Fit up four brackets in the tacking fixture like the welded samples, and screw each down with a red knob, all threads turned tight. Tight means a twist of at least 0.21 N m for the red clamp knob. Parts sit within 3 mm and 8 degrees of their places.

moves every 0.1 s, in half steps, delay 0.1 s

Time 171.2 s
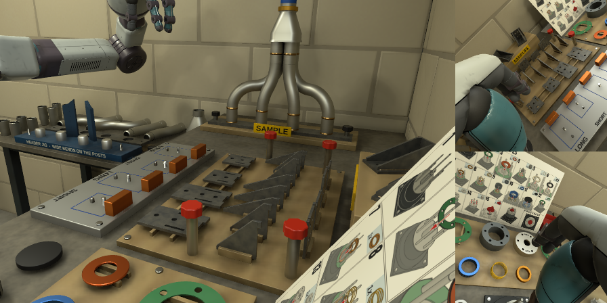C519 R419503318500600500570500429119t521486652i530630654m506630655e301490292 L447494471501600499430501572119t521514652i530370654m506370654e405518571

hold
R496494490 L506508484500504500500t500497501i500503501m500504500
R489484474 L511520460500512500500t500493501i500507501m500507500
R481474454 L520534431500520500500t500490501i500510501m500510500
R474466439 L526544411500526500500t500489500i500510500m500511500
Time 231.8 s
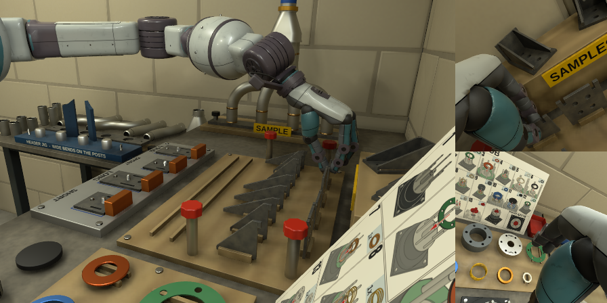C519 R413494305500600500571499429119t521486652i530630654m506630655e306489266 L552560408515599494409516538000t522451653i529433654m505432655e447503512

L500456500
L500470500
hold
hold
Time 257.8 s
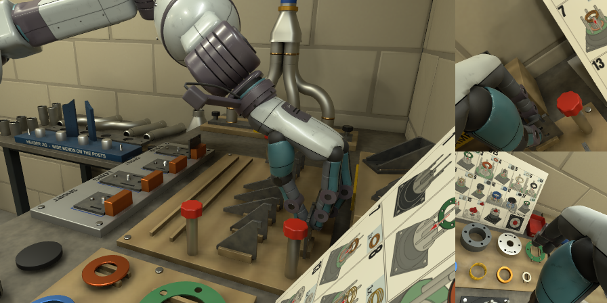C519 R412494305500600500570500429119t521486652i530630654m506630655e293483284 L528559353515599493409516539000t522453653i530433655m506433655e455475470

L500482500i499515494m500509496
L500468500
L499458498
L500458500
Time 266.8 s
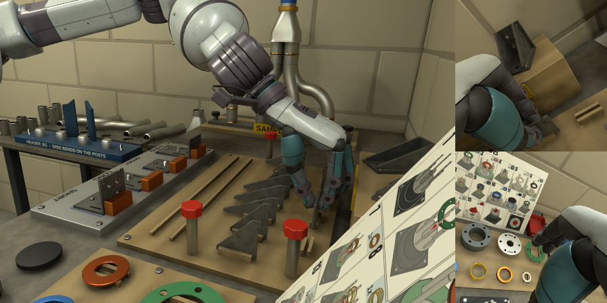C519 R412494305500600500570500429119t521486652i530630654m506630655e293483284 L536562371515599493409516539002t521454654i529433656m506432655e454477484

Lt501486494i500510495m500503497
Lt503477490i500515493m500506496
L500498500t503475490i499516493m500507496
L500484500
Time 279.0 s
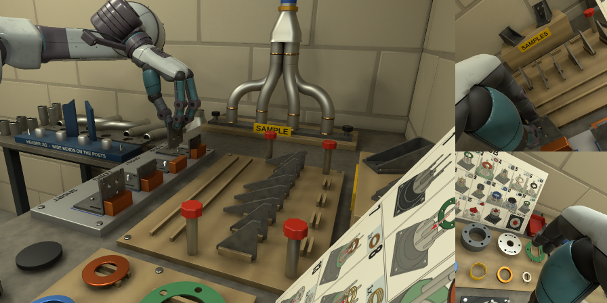C519 R412494305500600500570500429119t521486652i530630654m506630655e293483284 L469546426513599493407515534000t521452653i529434655m506433654e428511553

L502550499
L507524496
L503508498501500502500
hold
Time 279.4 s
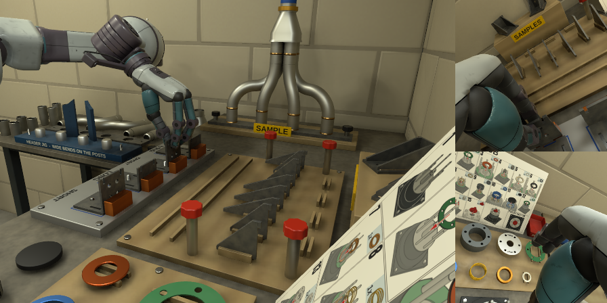C519 R412494305500600500570500429119t521486652i530630654m506630655e293483284 L469555426512599493407514534000t521452653i529434655m506433654e427514554

hold
L500504496504500495500
L498506492508500490500
L498508492509500492500
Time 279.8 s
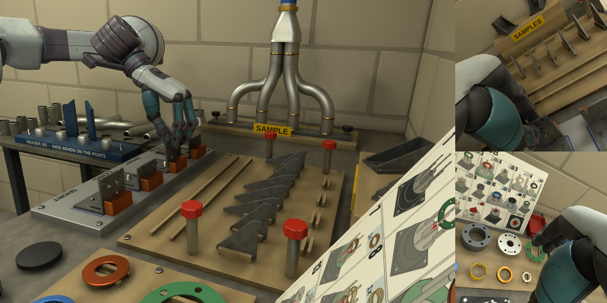C519 R412494305500600500570500429119t521486652i530630654m506630655e293483284 L469556425514599496407514534000t521452653i529434655m506433654e428513553

L500506496
L501504497500500500500
L499502498497500502500
L500502500492500502500
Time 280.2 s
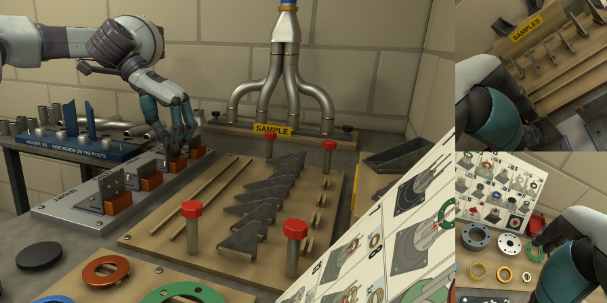C519 R412494305500600500570500429119t521486652i530630654m506630655e293483284 L469557424516599498407515534000t521452653i529434655m506432654e430508551

L503502505489500505500
L503506510489500505500
L503508510492500502500e481536519
L503506505496500500500e488516512
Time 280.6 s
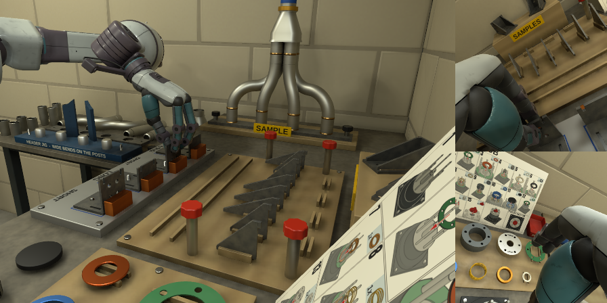C519 R412494305500600500570500429119t521486652i530630654m506630655e293483284 L469558425513599492407515533000t521452653i529434655m506432654e427515554

hold
hold
hold
Lt503483494i500512495m500505498
Lt501494498i500504498m500502499
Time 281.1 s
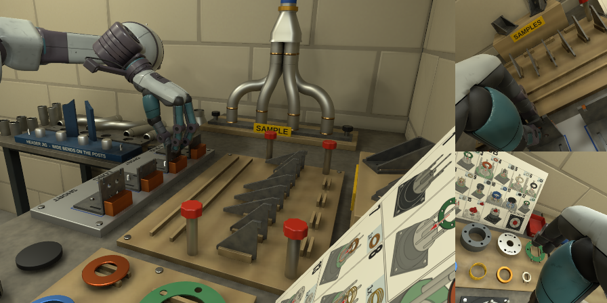C519 R412494305500600500570500429119t521486652i530630654m506630655e293483284 L469558426513599490407516533000t521452653i529434655m506432654e426517556

Lt500501500i500499500m500499500
hold
Li500499500m500499500
L500504500t500501500i500499500m500499500
Lt500502500i500497500m500497500
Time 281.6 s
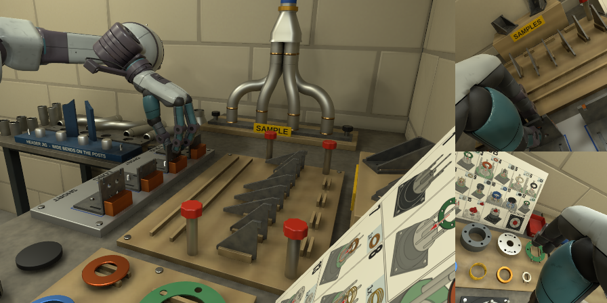C519 R412494305500600500570500429119t521486652i530630654m506630655e293483284 L469558426513599490407516533002t521455653i529433655m506431654e426517556

Lt500506500i500492500m500494500
hold
Lt501503500i500495500
L500494500t501500500m500499501
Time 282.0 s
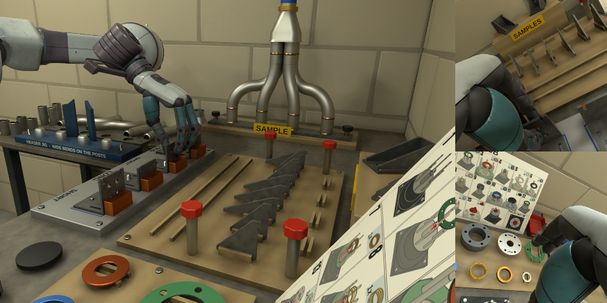C519 R412494305500600500570500429119t521486652i530630654m506630655e293483284 L469558426513599490407516533014t521460653i529425655m506425654e426517556

L500472500
L501446495500502500500i501500500
L507436477502512496500
L516444460505522492500
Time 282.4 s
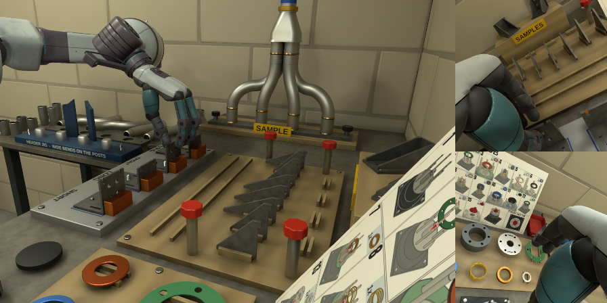C519 R412494305500600500570500429119t521486652i530630654m506630655e293483284 L469553425513599490407516534015t521459653i529424655m506425655e426516555

L522468447505530490500
L525490441507534489500
L525502438506536487500
L525502438504538488500e521452469
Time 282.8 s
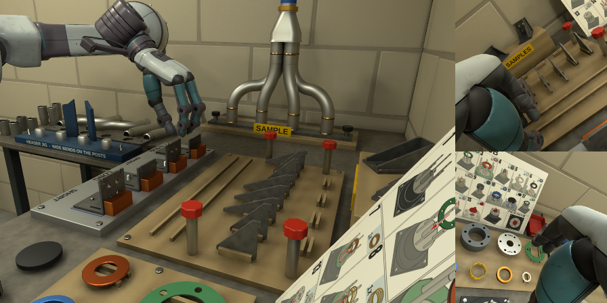C519 R412494305500600500570500429119t521486652i530630654m506630655e293483284 L473545416518598492416519551014t522459653i530425655m506425655e431504550

L524504439504538488500e520456467
L524504439504536488500e521454461
L525502438504536488500e522454459
L525502438504538488500e521456454
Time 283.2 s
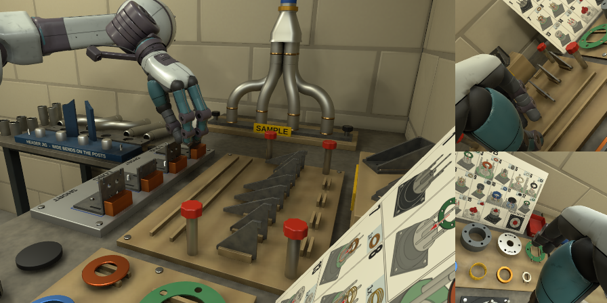C519 R412494305500600500570500429119t521486652i530630654m506630655e293483284 L479546403524597491434523572014t522459653i530425655m506425655e436493542

L526504439506538487500e520454453
L526504439506536487500e521456450
L526504439505536490500e521458445
L525504438505536490500e519454442
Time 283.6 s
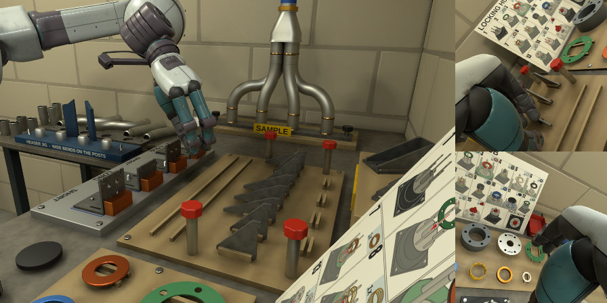C519 R412494305500600500570500429119t521486652i530630654m506630655e293483284 L484546390530595489457523587014t522459653i530425655m506425655e440482532

L526504439504538488500e517454436
L525504441506538487500
L525502441506536487500
L525504441507536489500
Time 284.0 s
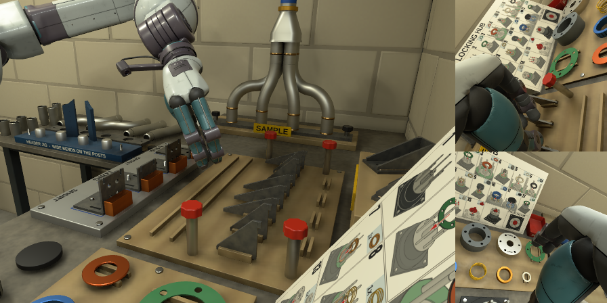C519 R412494305500600500570500429119t521486652i530630654m506630655e293483284 L490546378534593485483522596014t522459653i530425655m506425655e444472519

L526502439505536490500
L528502438504536488500
L526504439504536488500
L527504441506538487500
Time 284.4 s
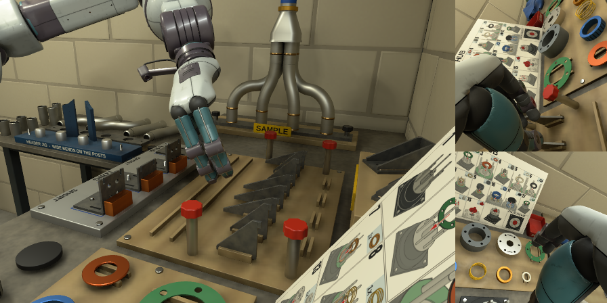C519 R412494305500600500570500429119t521486652i530630654m506630655e293483284 L495547365538591481509517598014t522459653i530425655m506425655e448468504

L527502441506538487500
L524504443504536488500
L519516454504528491500
L512526469503518493500
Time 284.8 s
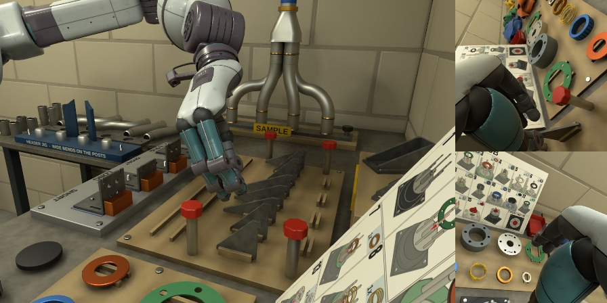C519 R412494305500600500570500429119t521486652i530630654m506630655e293483284 L501547353540588475535511593014t522459653i530425655m506425655e454479494

L508520486
L502508496
hold
hold
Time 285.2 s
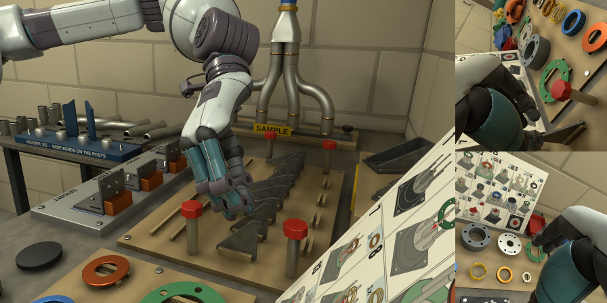C519 R412494305500600500570500429119t521486652i530630654m506630655e293483284 L502551348540588473542508590014t522459653i530425655m506425655e455483488

hold
hold
hold
hold
Le503518505
